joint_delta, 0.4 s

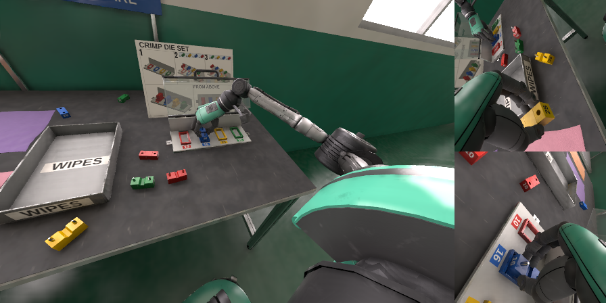R joints 62 64 -43 90 99 -66 -65, 585 -312 39, 26 -6 -96, 28 96 2, 17, tips 15 31 124, 23 64 125, 7 63 125, -10 42 56, -22 41 51. L joints 60 81 -33 108 119 -80 -76, 468 301 134, 26 -2 -97, 9 100 0, 18, tips 16 -30 124, 24 -62 125, 7 -63 125, -11 -43 56, -22 -42 51. Torso joints 161. Base. Head -37 33. Camera 172 -54 407, 52 -51 -68, -59 -79 14

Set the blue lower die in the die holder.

R504500501502497493506485t504534484i498483494m498482492r500499500l500500500 L501501501501501500501485t504462482i497519492m498518490r500500500l501501501 B500500500
